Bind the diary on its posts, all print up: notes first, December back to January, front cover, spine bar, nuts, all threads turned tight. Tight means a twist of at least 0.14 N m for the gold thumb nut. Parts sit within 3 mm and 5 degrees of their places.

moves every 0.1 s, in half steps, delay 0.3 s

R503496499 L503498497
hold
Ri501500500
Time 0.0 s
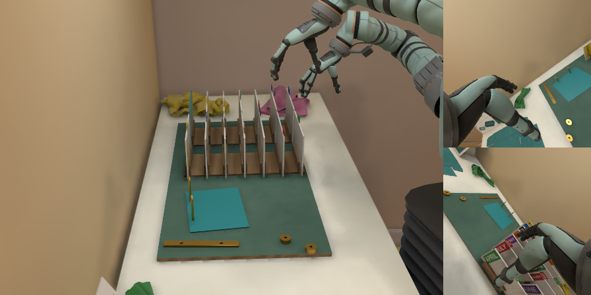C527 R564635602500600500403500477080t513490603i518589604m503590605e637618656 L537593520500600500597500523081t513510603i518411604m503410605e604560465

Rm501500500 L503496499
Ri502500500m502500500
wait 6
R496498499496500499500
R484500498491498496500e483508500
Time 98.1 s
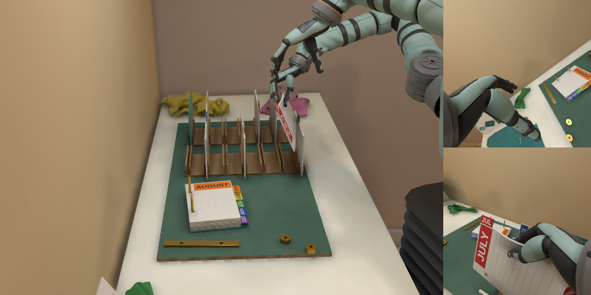C527 R539642606501583444400500498000t515536604i519547605m505544605e632595649 L537593520500600500597500523081t513510603i518411604m503410605e604560465

R479484468523472501500
R477494471525472502500
R479496472525472503500
R481496473525472503500
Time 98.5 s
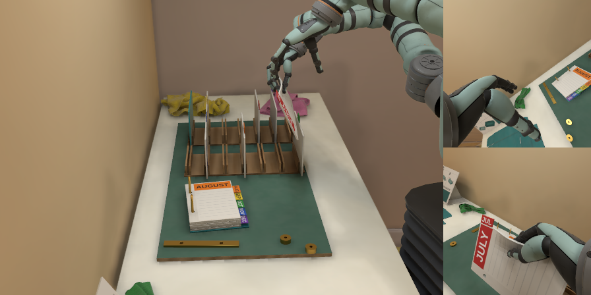C527 R536631597508589455401500484000t515536604i521547605m505544605e625593648 L537593520500600500597500523081t513510603i518411604m503410605e604560465

R483494474525472502500
R481494473527472502500
R481496473526472504500
R481498473525472503500
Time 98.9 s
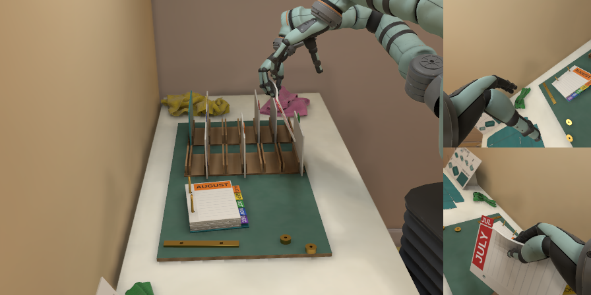C527 R531631592514596475407504463000t515536604i521547605m505544605e612594647 L537593520500600500597500523081t513510603i518411604m503410605e604560465

R483498474525472502500t502536476
R483496474527472502500
R483496474527472502500
R483496472525472502500
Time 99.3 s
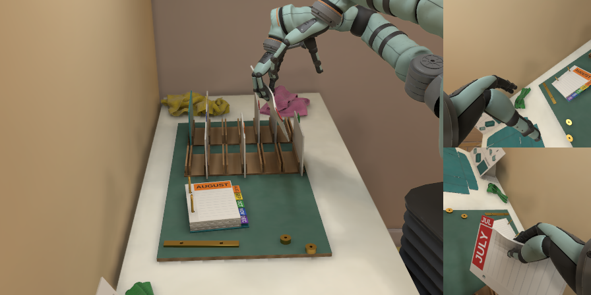C527 R526631587515599498417512446000t515536604i521547605m505544605e600595643 L536593520500600500597500523081t513510603i518411604m503410605e604560465

R484496474525472502500
R484498474527472502500
R484498474526472504500
R484498474526472504500
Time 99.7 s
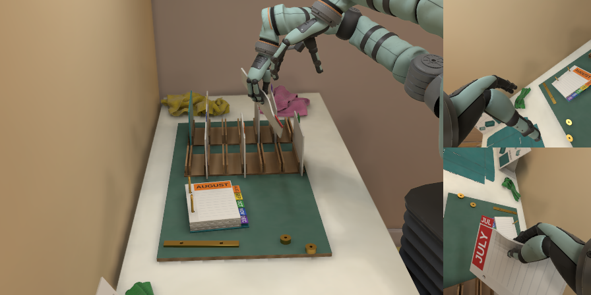C527 R521631582512597520430523432000t515536604i521547605m505544605e588595637 L537593520500600500597500523081t513510603i518411604m503410605e605560465

R486498475525472502500t501536477
R486498475525472502500e466494462
R486502477527472502500
R487504478527472502500
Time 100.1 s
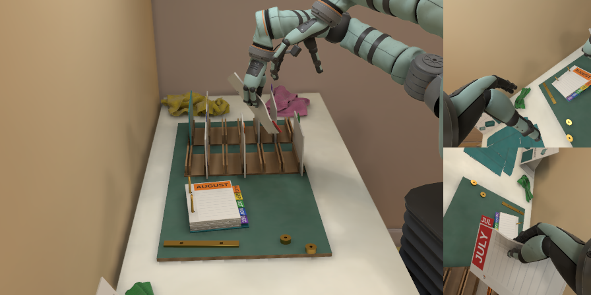C527 R517631578504591541445536425000t515536604i521547605m505544605e579595629 L537593520500600500597500523081t513510603i518411604m503410605e605560465

R487506478525472502500
R487508478525472503500
R489512478526472504500
R489516478527472502500
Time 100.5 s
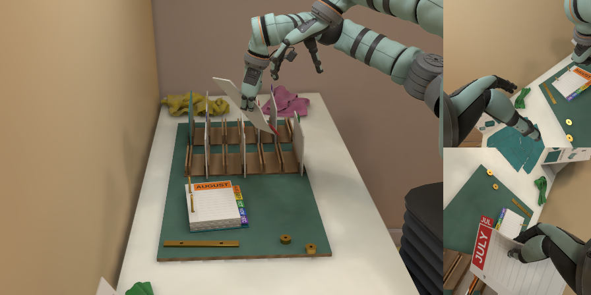C527 R513632574492581558461551423000t514536604i521547605m505544605e572594621 L537593520500600500597500523081t513510603i518411604m503410605e605559465

R489518478525472502500
R489520480525472502500
R489524480527472502500
R490526481526472504500
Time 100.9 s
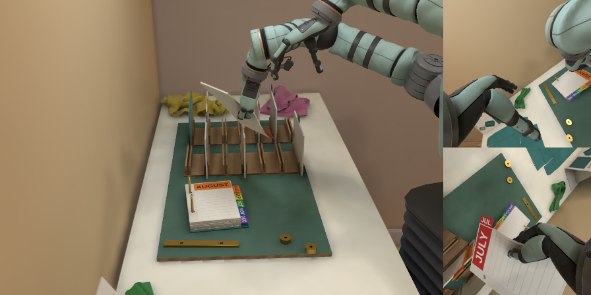C527 R509636570477568569476565428000t514536604i521547605m505544605e566596614 L537593520500600500597500523081t513510603i518411604m503410605e605559466

R492528484525472503500
R492530484525472502500t500536477i494479488m498483489
R492532484525472502500
R492532484525472502500
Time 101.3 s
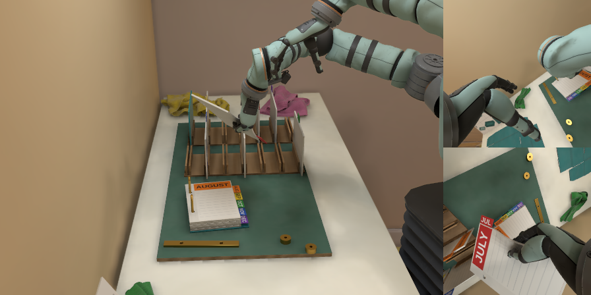C527 R505641566460553575490578439000t514536604i521547605m505544605e562599608 L536593520500600500597500523081t513510603i518411604m503410605e605559466

R492534484527472502500
R493536486527472502500
R493538486525472502500i495482490m497480487
R494540487525472502500
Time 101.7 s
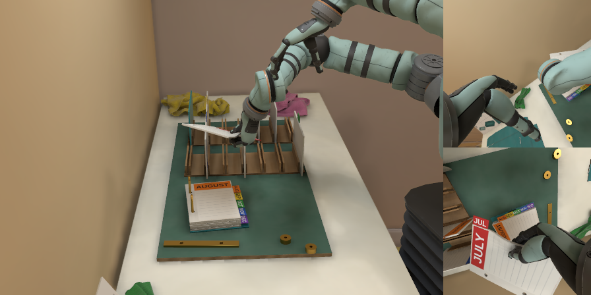C527 R502649563444538573500589454000t512536604i521545604m506546606e559604604 L537593520500600500597500523081t513510603i518411604m503410605e605559466

R496542490525472503500
R496542490525470503500t506535478i496483491m497478486
R495542491525472502500
R497542492525474502500
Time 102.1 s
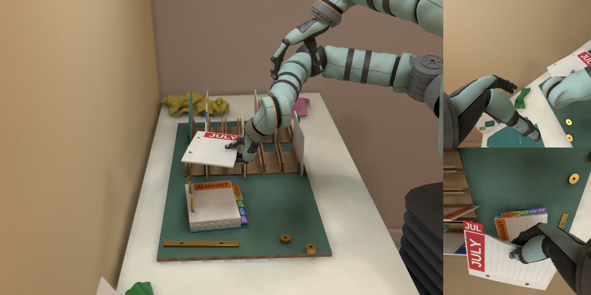C527 R499658560428523566507596474000t510536604i520544604m506547607e557610600 L537593520500600500597500523081t513510603i518411604m503410605e605559466

R497538492523476503500
R499528493516482502500m497477485
R501514498511488500500
R503506499
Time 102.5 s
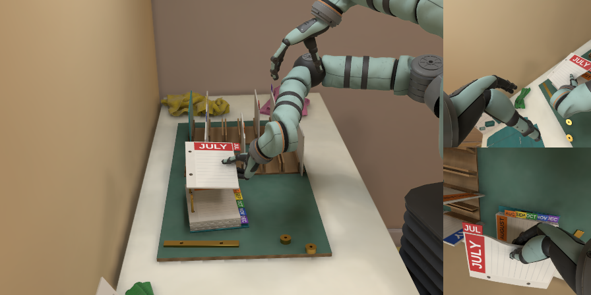C527 R497668558416511553509599494000t510536604i519544604m506547607e556617598 L537593520500600500597500523081t513510603i518411604m503410605e605559466

R503498499502498501500
Rt508535478
hold
R503496497498500499500
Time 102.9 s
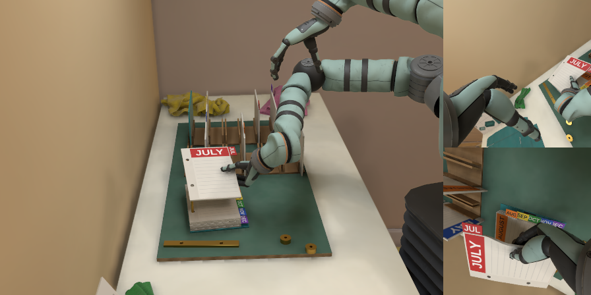C527 R497671557412507547509600501000t510536604i519544604m506547607e556621598 L537593520500600500597500523081t513510603i518411604m503410605e605559466

R503498497495502496500
R503502499491502494500
R502506501485504490500
R504510501479508483500t508535477m497476484
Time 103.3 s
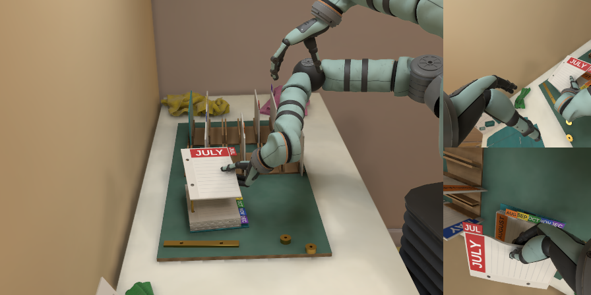C527 R497671557412508546509600501000t510536604i519544604m506547607e556620598 L537593520500600500597500523081t513510603i518411604m503410605e605559466

R503510499476508480500
R503510499477506482500
R503508499483504489500
R503506499491502494500
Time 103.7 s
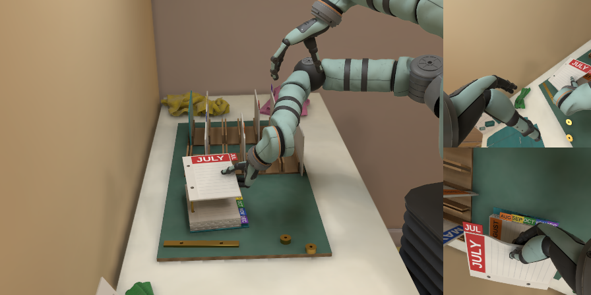C527 R497674557416523548519597487000t510536604i519544604m506547607e556621600 L537593520500600500597500523081t513510603i518411604m503410605e605559466

R500506500497502497500
R498508499
R501510498501500496500
R501512498500498494500
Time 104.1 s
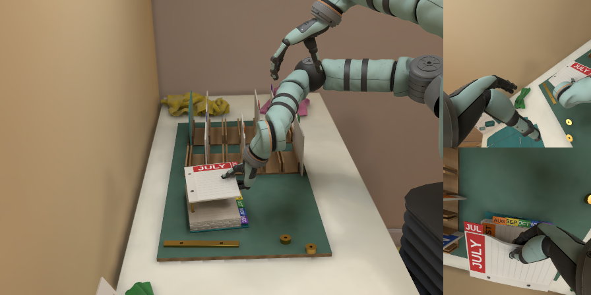C527 R497677557419535548526594477000t511536604i519544604m506547607e557621602 L537593520500600500597500523081t513510603i518411604m503410605e605559466

R501510498501500492500t509535478m497476483
R503506499501500492500
R503502499500500494500
hold
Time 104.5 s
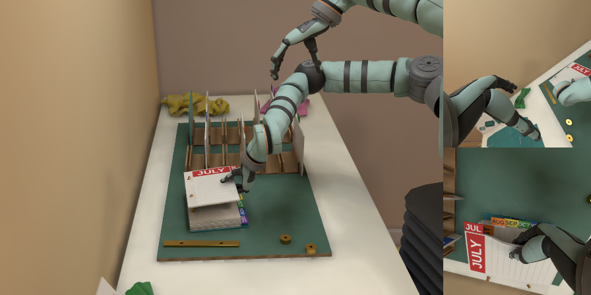C527 R496680558421538548530593477000t511536604i519544604m506547607e557623601 L537593520500600500597500523081t513510603i518411604m503410605e605559466

hold
hold
R503498499501500498500t504520491i498491496m498487493
R501502498501500496500t499500500i500499500m500499500
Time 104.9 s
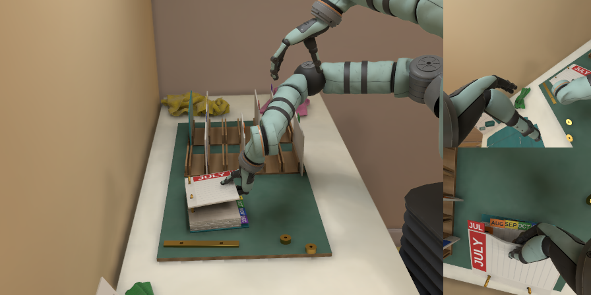C527 R496682557422541548534591477000t512536604i519545604m506546606e556623600 L537593520500600500597500523081t513510603i518411604m503410605e605559466

R501504498500500494500t500499500i500501500m501501500
R501504498501500492500t500499500i500501500m504502500
R501504498501500492500t500499499i500501499m501502499
R503504499500500494500t500498499i500502499m501502499
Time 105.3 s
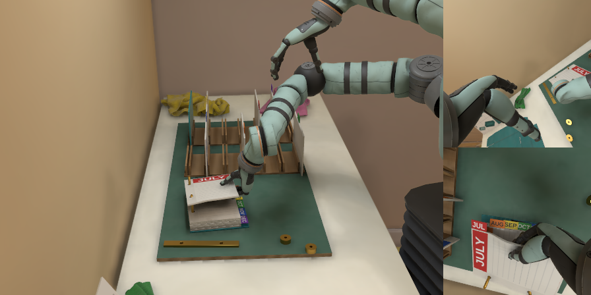C527 R496682557423542548536591478000t511534605i520546605m503547606e556624599 L537593520500600500597500523081t513510603i518411604m503410605e605559466

R506502500500500494500t501490499i500509500m500508499
R515500500502500494500t501486500i500515501m500511500
R536496502t501489501i500511501m500508500
R554494505t501495500i500505500
